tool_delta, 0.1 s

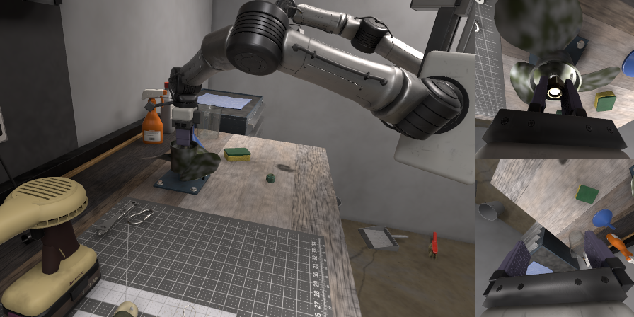R 157 59 1157, 0 100 0, -72 0 -69, 94. L -134 295 822, 0 100 0, 8 0 100, 26. Camera 438, 4 38 92, 100 -9 0

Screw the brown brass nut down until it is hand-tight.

R500500500 L501499500500500542510
